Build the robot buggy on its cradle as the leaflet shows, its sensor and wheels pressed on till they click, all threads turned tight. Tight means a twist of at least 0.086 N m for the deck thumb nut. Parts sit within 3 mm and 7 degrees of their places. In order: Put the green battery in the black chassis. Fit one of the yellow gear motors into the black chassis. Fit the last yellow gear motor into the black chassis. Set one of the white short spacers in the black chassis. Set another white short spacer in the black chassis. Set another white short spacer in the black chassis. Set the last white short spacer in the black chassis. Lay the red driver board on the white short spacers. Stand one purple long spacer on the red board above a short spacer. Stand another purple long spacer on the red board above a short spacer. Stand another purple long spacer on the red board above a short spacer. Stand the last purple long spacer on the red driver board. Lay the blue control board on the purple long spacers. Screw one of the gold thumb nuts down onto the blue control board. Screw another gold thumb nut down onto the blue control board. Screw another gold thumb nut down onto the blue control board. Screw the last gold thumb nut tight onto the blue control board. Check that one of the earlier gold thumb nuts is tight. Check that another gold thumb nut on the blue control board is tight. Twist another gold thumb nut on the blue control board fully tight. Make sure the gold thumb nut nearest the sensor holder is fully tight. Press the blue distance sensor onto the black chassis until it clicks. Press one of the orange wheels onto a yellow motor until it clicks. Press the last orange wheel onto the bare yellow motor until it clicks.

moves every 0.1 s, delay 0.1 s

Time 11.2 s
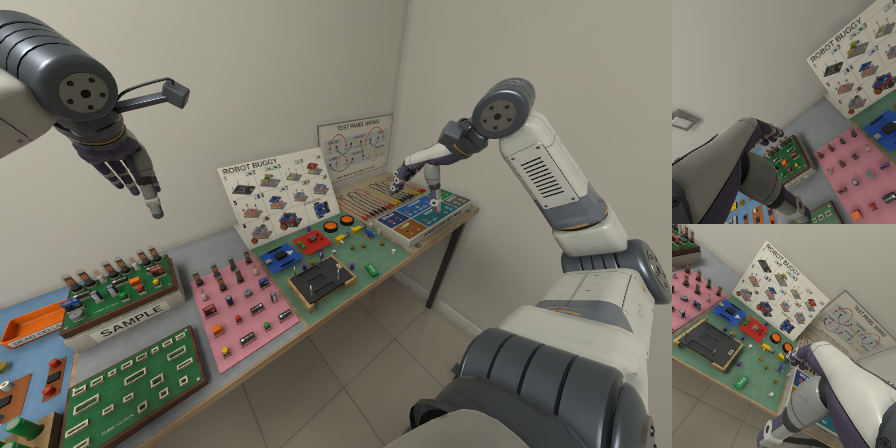C535 R545563363500600500438500579096t515488623i521606624m504606625r487607622l472604602e613570314 L418551339500600500562500421096t515512623i521394624m504394625r487393622l472396602e396534251

hold
R500499500 L500499500
R500495500e500495500 L500495500e500495500
R500490500e500490500 L500490500e500490500
R500484500e500484500 L500484500e500484500
R500480500e500481500 L500481500e500481500
R500476500e500477501 L500476500e500477500
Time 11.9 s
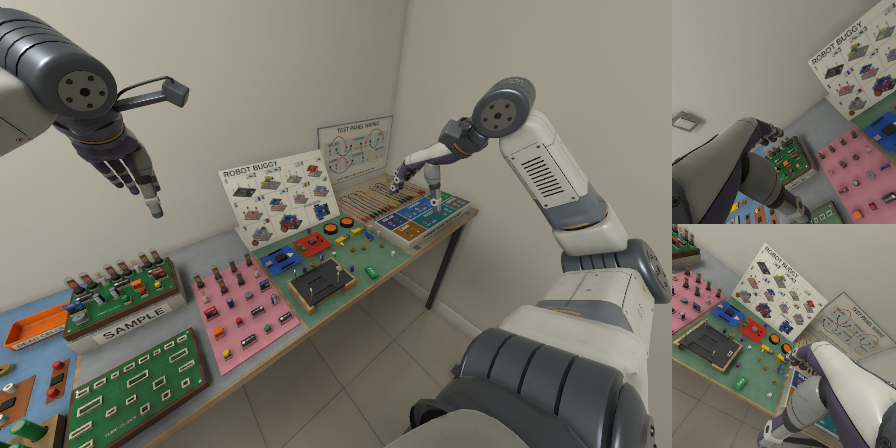C535 R545563363500600500438500579096t515488623i521606624m504606625r487607622l472604602e613569314 L418551339500600500562500421096t515512623i521394624m504394625r487393622l472396602e396532251

R500473500e499474501 L500472500e501475500
R500474500e500474501 L500473500e501475500
R500477500e500477500 L500477500e500477500
R500477500e500477500 L500477500e500477500
R500476500e500477500 L500477500e500477500
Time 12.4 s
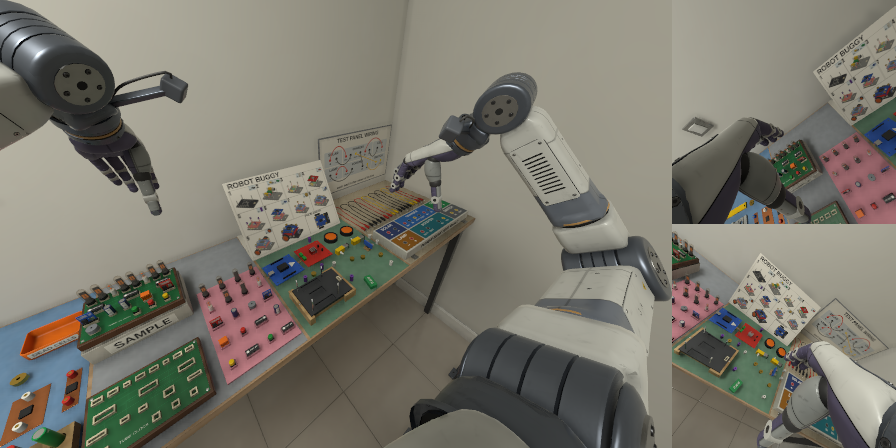C535 R545562363500600500438500579096t515488623i521606624m504606625r487607622l472604602e613568315 L418550339500600500562500421096t515512623i521394624m504394625r487393622l472396602e396532251

R500476500e500477500 L500477500e500477500
R500477500e500478500 L500477500e500477500
R500477500e500477500 L500477500e500477500
R500479500e500478499 L500478500e500478500
R500479500e500478500 L500478500e500478500
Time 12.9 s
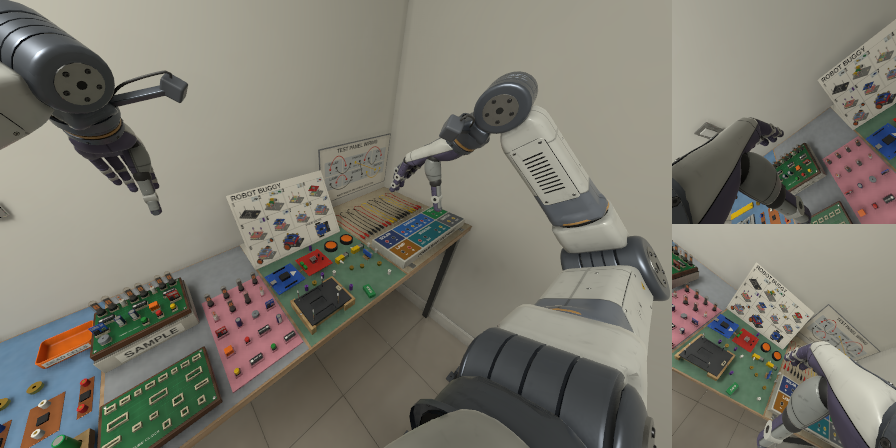C535 R545561363500600500438500579096t515488623i521606624m504606625r487607622l472604602e613568315 L418549339500600500562500421096t515512623i521394624m504394625r487393622l472396602e396532251

R500479500e500479500 L500479500e500479500
R500478500e500479500 L500479500e500479500
R500478500e500479500 L500479500e500479500
R500478500e500478500 L500478500e500478500
R500479500e500479499 L500479500e500478500
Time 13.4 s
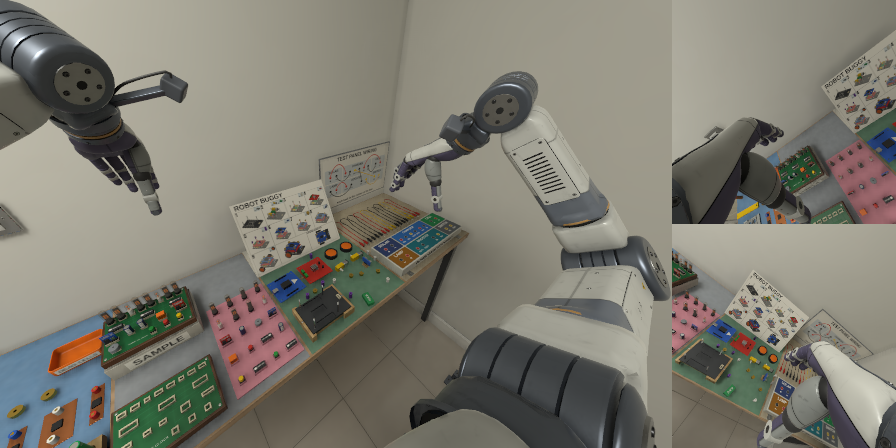C535 R545561363500600500438500579096t515488623i521606624m504606625r487607622l472604602e613568315 L418549339500600500562500421096t515512623i521394624m504394625r487393622l472396602e396532251

R500479500e500478499 L500479500e500478500
R500479500e500479500 L500479500e500479500
R500480500e500479500 L500479500e500479500
R500479500e500479500 L500479500e500479500
R500479500e500479500 L500479500e500479500
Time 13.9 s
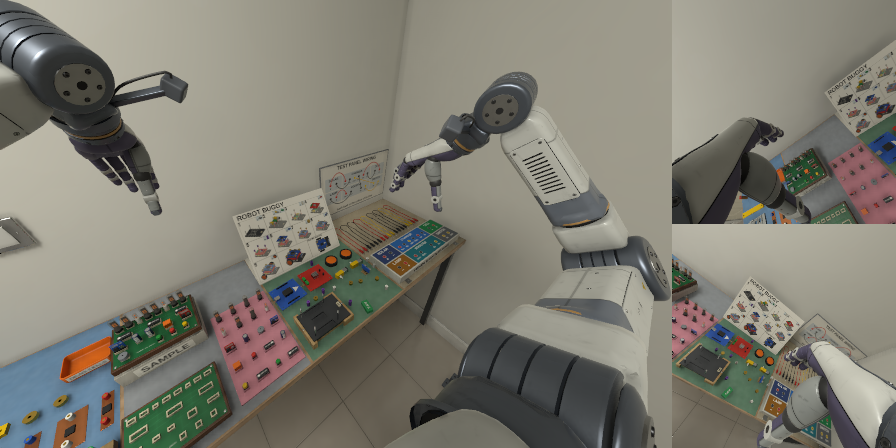C535 R545562363500600500438500579096t515488623i521606624m504606625r487607622l472604602e613568315 L418549339500600500562500421096t515512623i521394624m504394625r487393622l472396602e396532251

R500482500e500481499 L500482500e499481500
R500486500e501484497 L500486500e498483499
R500491500e501489498 L500491500e498488499
hold
hold
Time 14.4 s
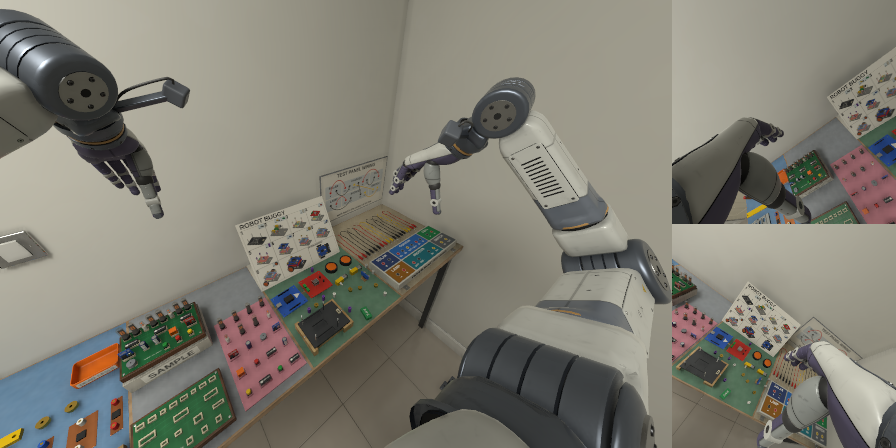C535 R545564363500600500438500579096t515488623i521606624m504606625r487607622l472604602e613570314 L418551339500600500562500422096t515512623i521394624m504394625r487393622l472396602e396534251

hold
B500497504
B500490514
B500480527
B500469540
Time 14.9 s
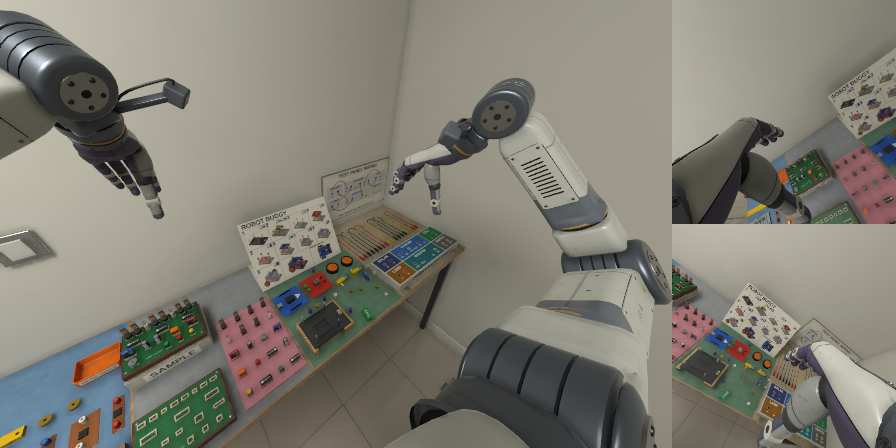C535 R546563363500600500438500579096t515488623i521606624m504606625r487607622l472604602e614570317 L418551339500600500562500421096t515512623i521394624m504394625r487393622l472396602e397534251

B500460552
B498452563
B495447570
B492443574
B488441577
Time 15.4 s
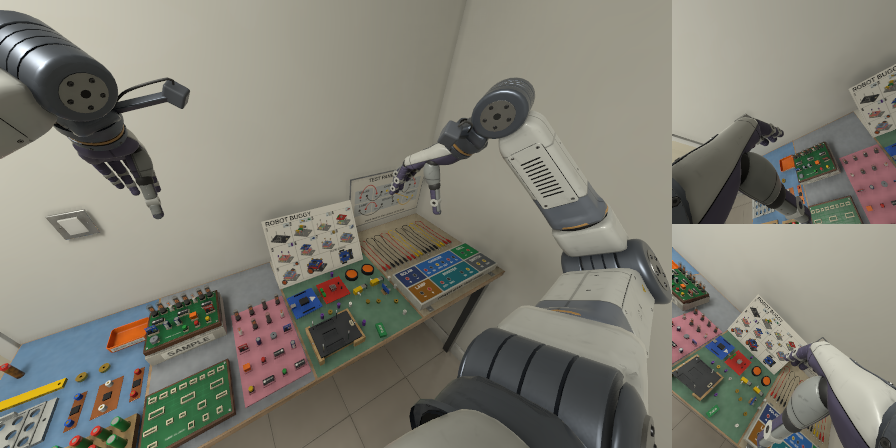C536 R545563363500600500438500579096t515488623i521606624m504606625r487607622l472604602e614570318 L418551339500600500562500421096t515512623i521394624m504394625r487393622l472396602e398534249

B485444575
B484447572
B482452567
L498501501 B481459559
B483467549
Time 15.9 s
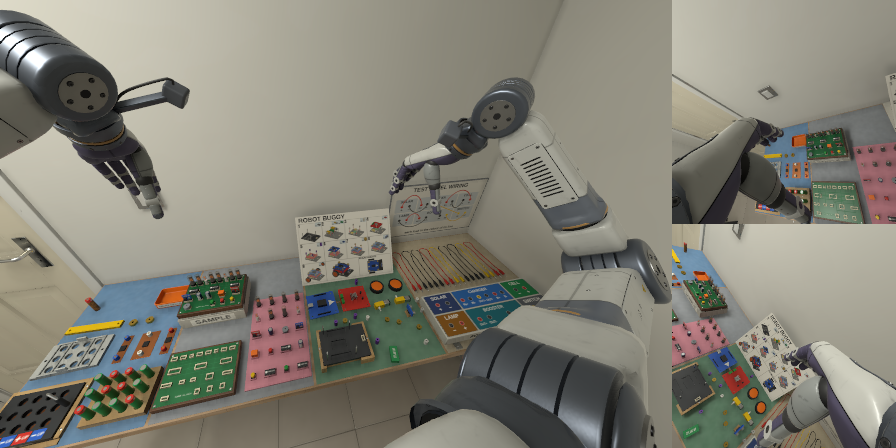C536 R545564363500600500438500579096t515488623i521606624m504606625r487607622l472604602e613570316 L418551339500600500562500421096t515512623i521394624m504394625r487393622l472396602e397534249

B487477536
B492486523
B497494510
hold
hold
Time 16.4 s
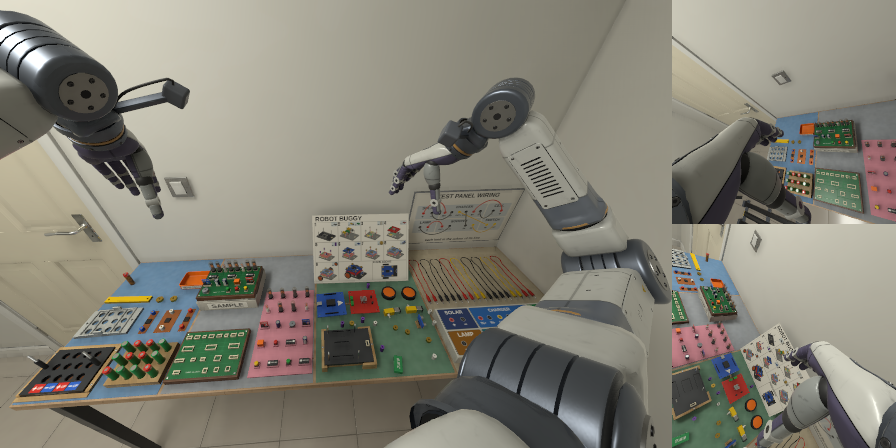C535 R545563363500600500438500579096t515488623i521606624m504606625r487607622l472604602e613570314 L418551339500600500562500421096t515512623i521394624m504394625r487393622l472396602e395534251

hold
hold
hold
hold
hold
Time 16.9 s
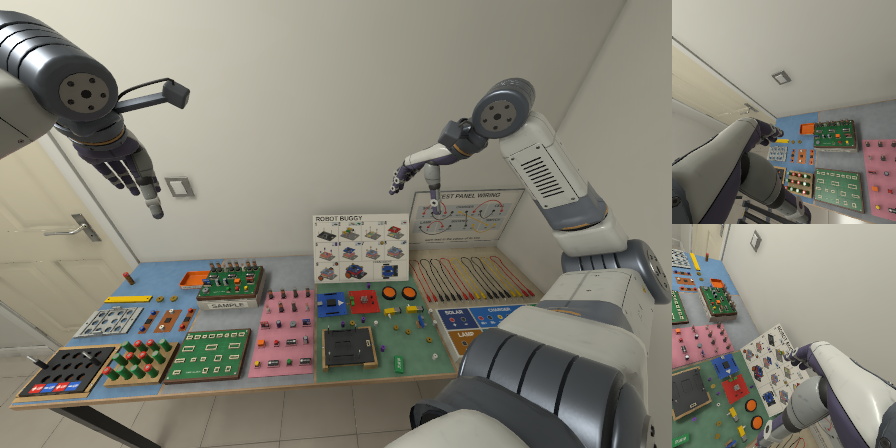C535 R545563363500600500438500579096t515488623i521606624m504606625r487607622l472604602e613570314 L418551339500600500562500421096t515512623i521394624m504394625r487393622l472396602e396534251

hold
hold
hold
Rm500499500
Ri498500500m500485500r500492501l500499501
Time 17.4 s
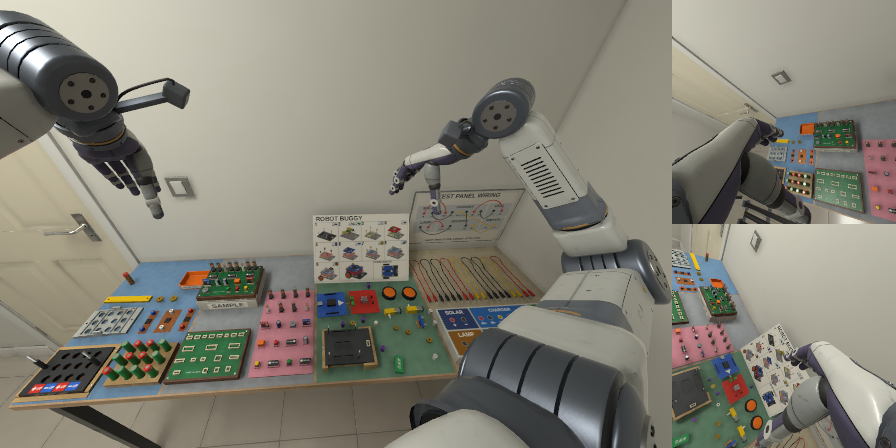C535 R545563363500600500438500579096t515488623i521606624m504606625r487607622l472604602e614570314 L418551339500600500562500421096t515512623i521394624m504394625r487393622l472396602e396534251

Ri496500500m500453485r500462496l502480507
Ri495500500m501445465r502437471l505448498
Rm502459453r502448450l507438471
Ri498500500m502483465r502475452l505460452
Rr501496474l502487464
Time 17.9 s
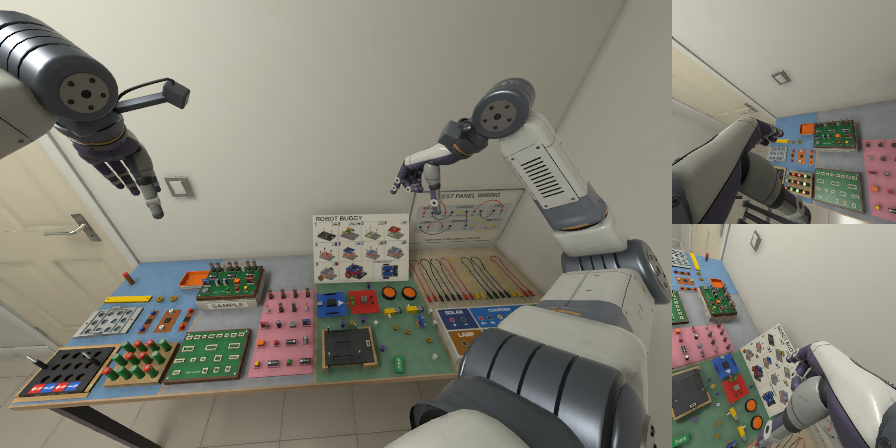C535 R545563363500600500438500579072t515488623i516604624m505545584r489541583l478542588e614570314 L418551339500600500562500421096t515512623i521394624m504394625r487393622l472396602e396534251

Rl500500483
hold
R500508498500499500500r500500498l500501497
R501521494500496500500
R502536489500493500500t500511502i500489502
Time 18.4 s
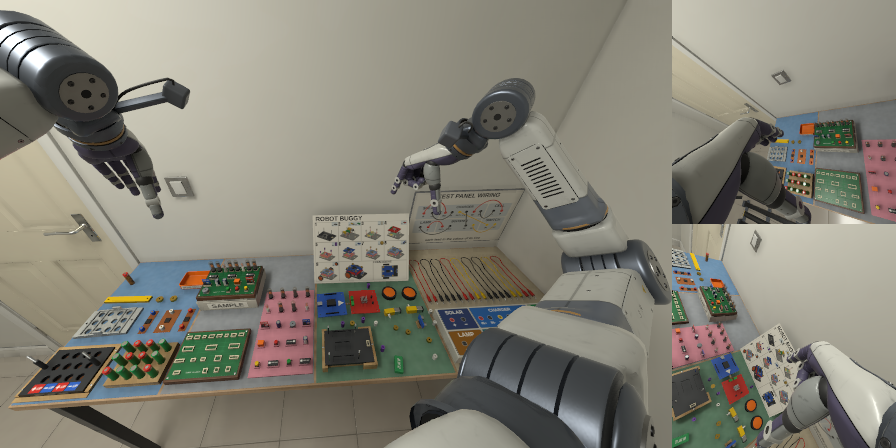C535 R546565363500600500437500578072t515488623i515606624m506543575r490540566l478539560e614573312 L418551339500600500562500421096t515512623i521394624m504394625r487393622l472396602e396534251

R503546487500491500500t500512501
R503553485500490500500t500514501i500487501
R503554484500489500500t500510500i500489500e504537465
R502554484500489500500t500511500i500490500e503534462
R502555484500489500500t500511500i500490500e501532461
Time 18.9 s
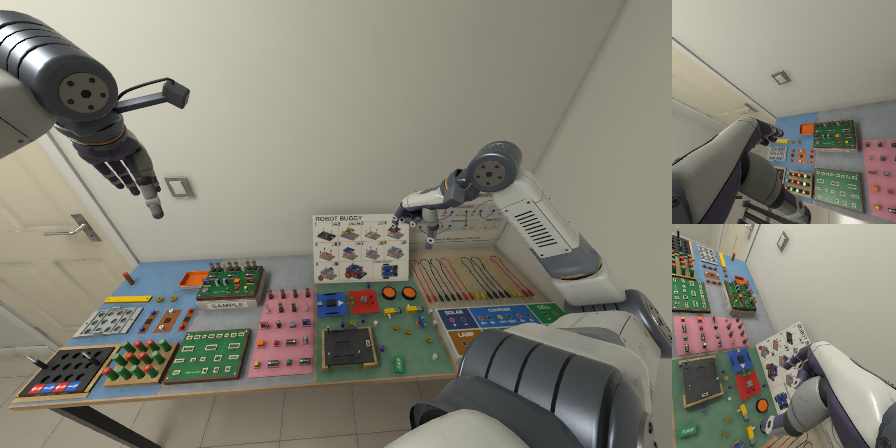C535 R547590355500600500425500566046t515505625i515587626m506543575r490540566l478539560e616592297 L418551339500600500562500421096t515512623i521394624m504394625r487393622l472396602e396534251

R502554484500489500500t500510500i500490500e498529462
R503555484500489500500t500510500i500490500e497526460
R503553485500490500500t500504499i500495499m500500499e496522462
R503555484500490500500t501519496i502481495m500500497r500501498l501500498e495519463
R502553484500490500500t500499500i500498500m500501500r500501500l501500500e495515466
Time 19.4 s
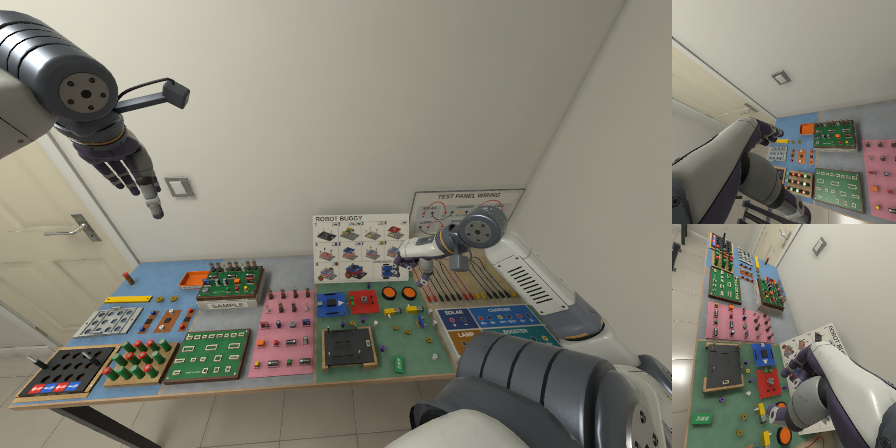C535 R548619347500600500414500550025t515519624i516573625m506543574r490540566l478539560e615605277 L418551339500600500562500421096t515512623i521394624m504394625r487393622l472396602e396534251

R503554485500489500500t501513498i501486497m500500499r500500499l501500499
R503554485500489500500t499494502i498508502m500500501r500500501l500500501
R503555484500489500500i499507501m500500501
R502553484500490500500t499493501r500500501
R503555484500489500500t500497500
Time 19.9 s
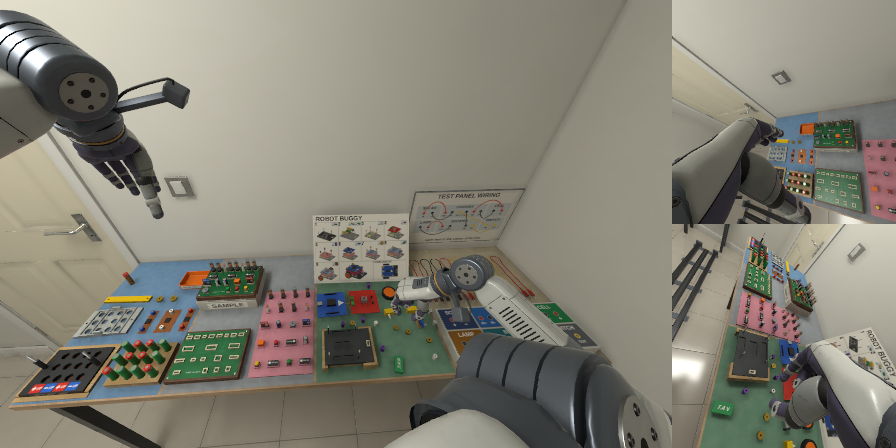C535 R550647339500600500406500533020t515522625i515571625m506544574r490541566l479539559e612610263 L418551339500600500562500421096t515512623i521394624m504394625r487393622l472396602e396534251

R503553485500489500500
R502552486500490500500
R501545489500492500500
R501533493500494500500
R501519496
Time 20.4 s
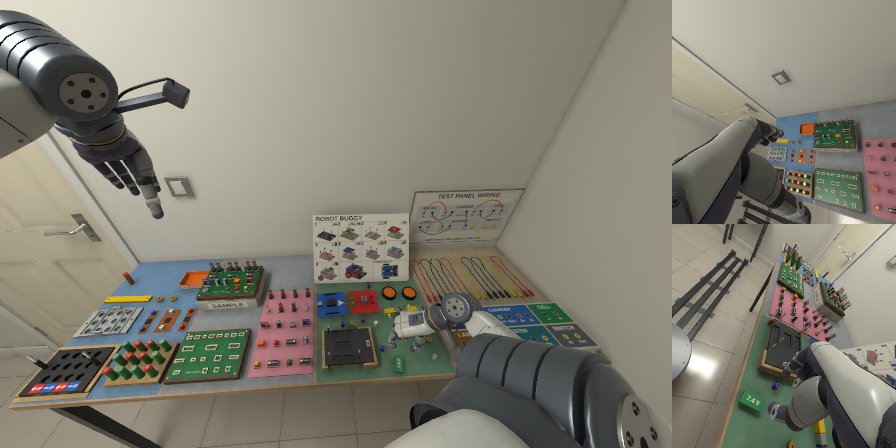C535 R551673332500600500401500517023t515521624i515573625m506544574r490540566l479539560e609614259 L418551339500600500562500421096t515512623i521394624m504394625r487393622l472396602e396534251

R501508499
R500502500501499500500
hold
R500500500500500500500
R501502500
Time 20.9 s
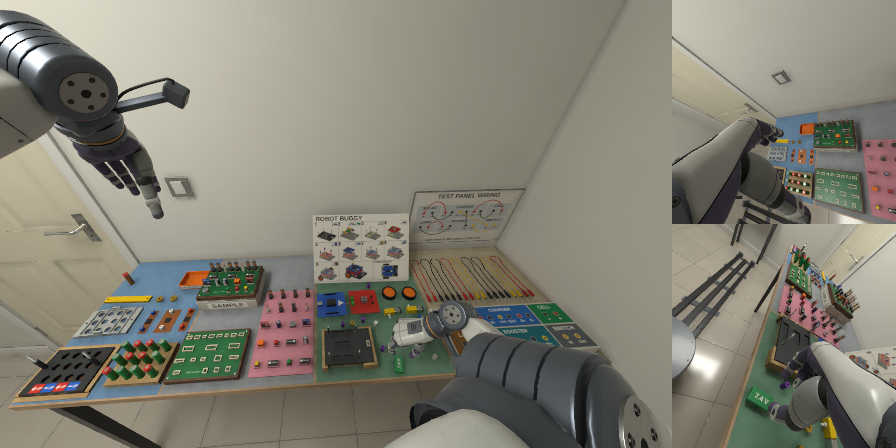C535 R551676332500600500401500514023t515521624i515573625m506544574r490540566l479539560e609614259 L418551339500600500562500421096t515512623i521394624m504394625r487393622l472396602e396534251

R501512501
R500523502
R500526502
R500522502
R500513501
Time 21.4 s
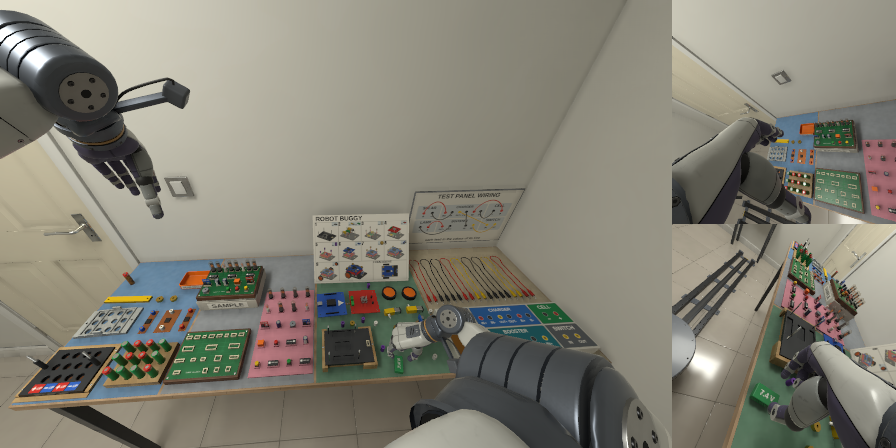C535 R551685332500600500401500514023t515521624i515573625m506544574r490540566l479539560e606617260 L418551339500600500562500421096t515512623i521394624m504394625r487393622l472396602e396534251

hold
hold
hold
R500506499
R500512500500501501500
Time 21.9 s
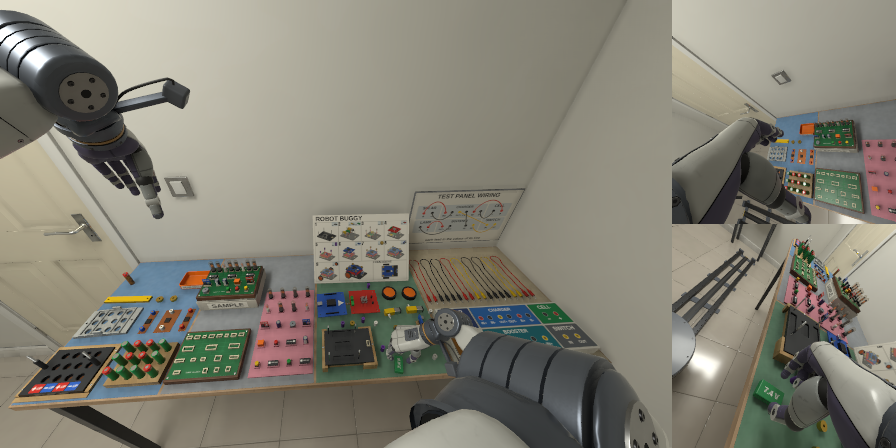C535 R551688332500600500401500514023t515521624i515573625m506544574r490540566l479539560e606618260 L418551339500600500562500421096t515512623i521394624m504394625r487393622l472396602e396534251

R500516500
R500514500t500506500i500496500
R500510500
R500505500t500506500i500496500
R500502500t500505500i500496500
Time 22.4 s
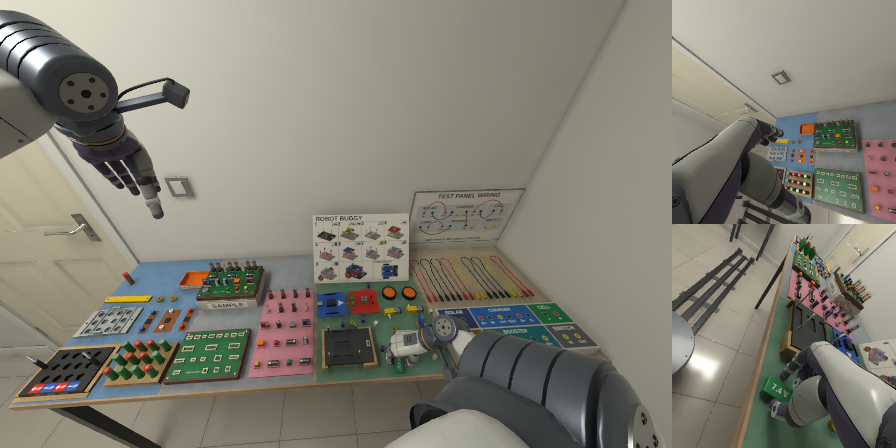C535 R551694332499600500401499515016t515526624i515569625m506544574r490540566l479539560e603620260 L418551339500600500562500421096t515512623i521394624m504394625r487393622l472396602e396534251

Rt500504500i500496500
Rt500504500i500495500
Rt500501500i500499500
Rt500505498i500495498m500500499r500500499l500500499
Rt501510497i501491497m500500497r500500497l501500497
Rt501511497i501489497
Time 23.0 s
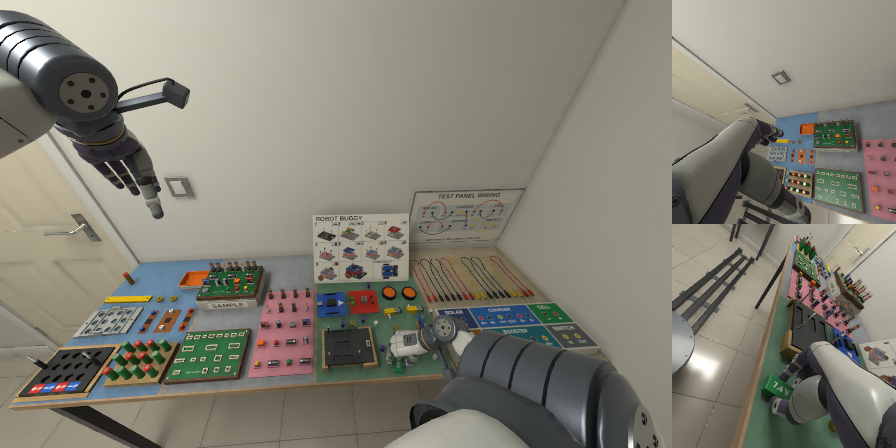C535 R551694332499600500401499515011t515529624i515566625m506544573r490540565l479539558e603620260 L418551339500600500562500421096t515512623i521394624m504394625r487393622l472396602e396534251

R500492500500502500500m500500497r500500497l501501497
R500479500500506500500m500500497r500500497l501500497
R496468501500511500500t501511497m500500497l500500498e503495486
R490463502500515500500m500500497r500500497l500500498e499498484
R484466503500518500500
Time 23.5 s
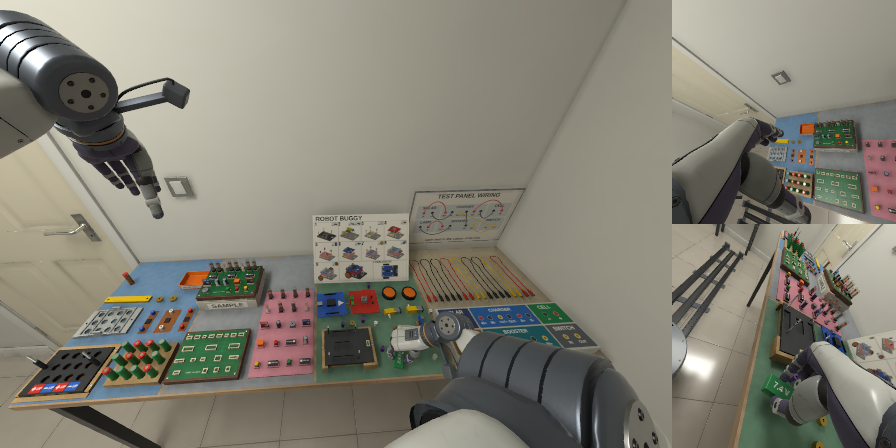C535 R549682333499600500404499529010t515530624i515566625m507544568r490540560l479539554e604619255 L418551339500600500562500421096t515512623i521394624m504394625r487393622l472396602e396534251

R479473505500519500500m500500497r500501497l500501498
R475481507500519500500
R472487508500518500500m500500497l500501498
R470490508500519500500m500500497r500501498
R469491508500519500500e463526495
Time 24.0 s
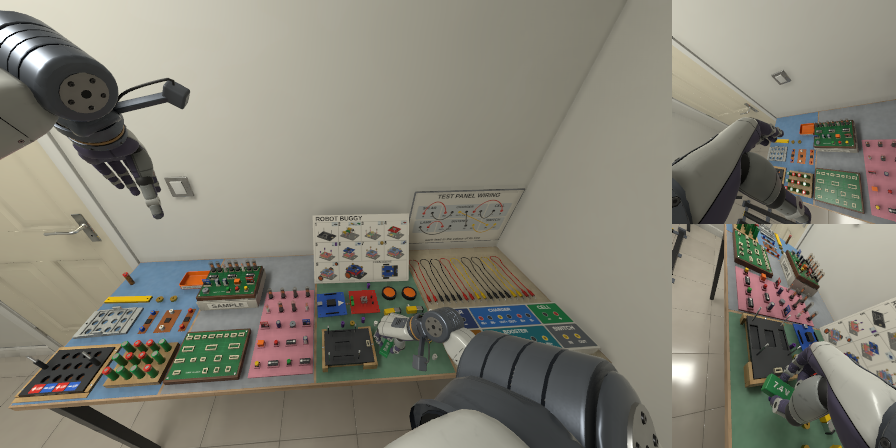C535 R537673336500600500419500559010t515530624i515566625m507544564r490541557l478541552e595626251 L418551339500600500562500421096t515512623i521394624m504394625r487393622l472396602e396534251

R468491508500519500500
R469492508500519500500t500510497m500501499r499502499l500501499e466520501
R469492508500519500500e476514507
R470492508500519500500e482511512
R470494507500519500500e479512513
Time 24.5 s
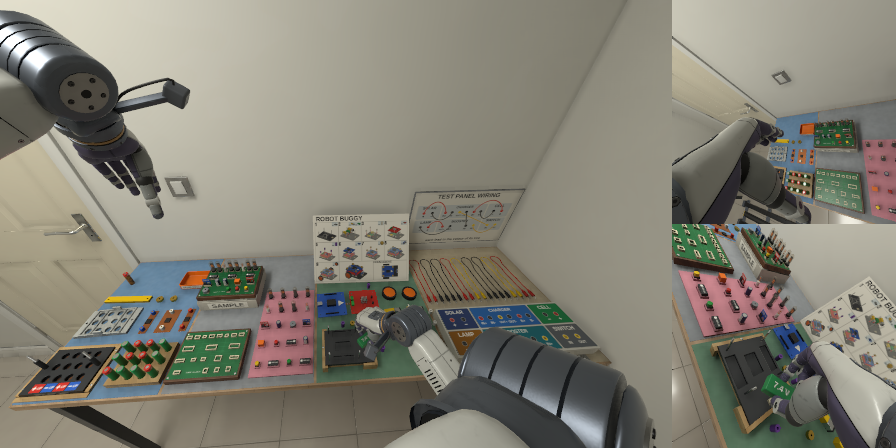C535 R521669340500600500444500583011t515530624i515566625m507545562r490543555l478542550e579636253 L418551339500600500562500421096t515512623i521394624m504394625r487393622l472396602e396534251

R472497507500519500500e475512511
R474502507500519500500e473511508
R478509506500519500500e474509505
R483520504500518500500e481507503
R489532503501517500500e490504502
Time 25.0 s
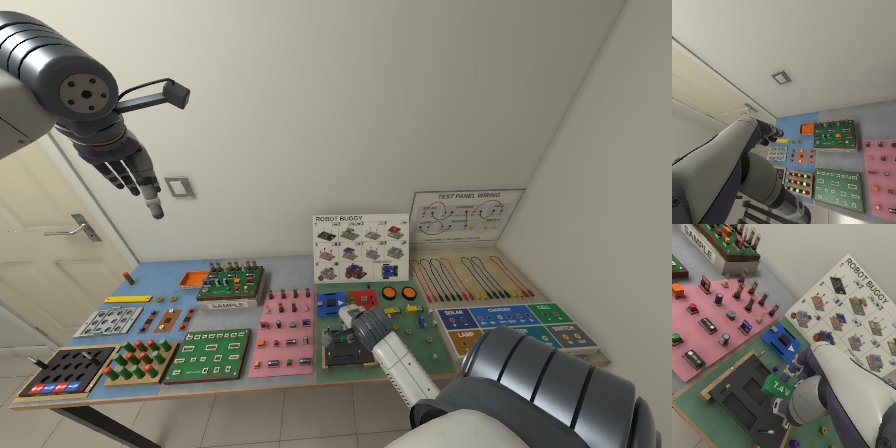C535 R508672343500600500474500597011t515530624i515566625m507545562r490543555l478542550e567641257 L418551339500600500562500421096t515512623i521394624m504394625r487393622l472396602e396534251

R495534501501515500500e499501503
R499529500500511500500e504499505
R500519500500506500500e505498506
R500508500e503499503
R500502500500501500500e501500501
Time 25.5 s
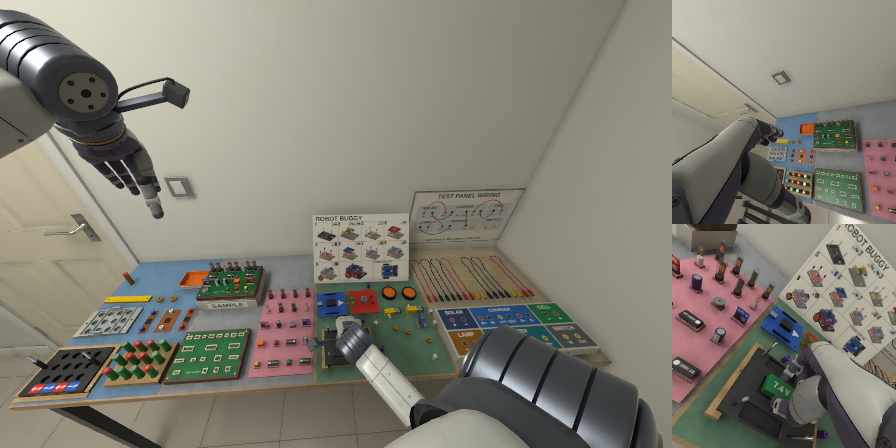C535 R507684343500600501490499600011t515530624i515566625m507545562r490543555l478542550e567641258 L418551339500600500562500421096t515512623i521394624m504394625r487393622l472396602e396534251

hold
hold
hold
R500500500e502499503
R500502500500501500500e504499506
R500503501e506499508
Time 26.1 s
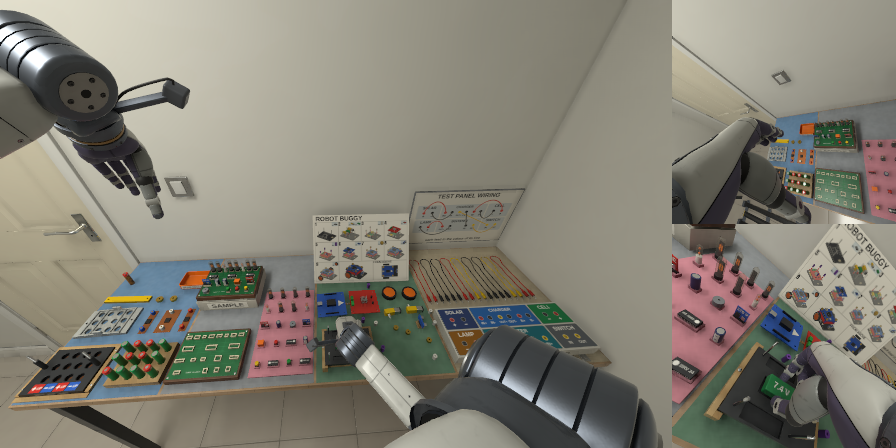C535 R507684343500600501491499600011t515530624i515566625m507545562r490543555l478542550e569640260 L418551339500600500562500421096t515512623i521394624m504394625r487393622l472396602e396534251

R500503501e506499508
R500503500e504499505
R500503500e502499502
R500502499
R500502500
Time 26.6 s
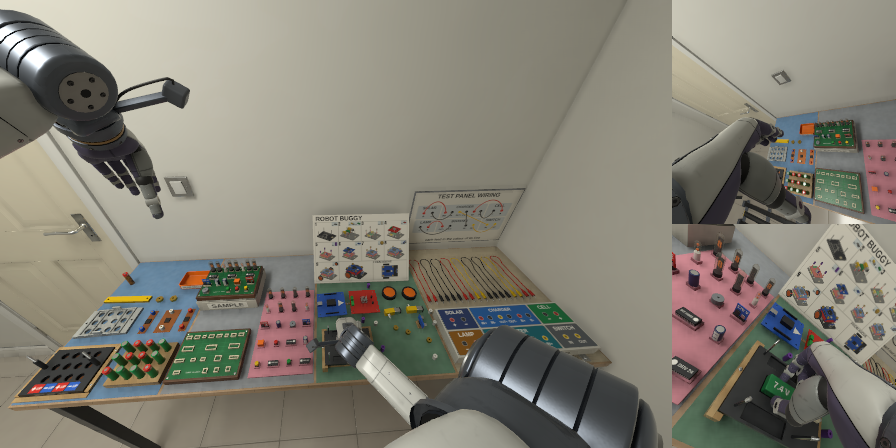C535 R507686343500600501492499600011t515530624i515566625m507545562r490543555l478542550e570640262 L418551339500600500562500421096t515512623i521394624m504394625r487393622l472396602e396534251

R500503500
R500503500t501508498i502492498
Rt500503500i500497500
Rt500499500i500501500
Rt500497500i500503500
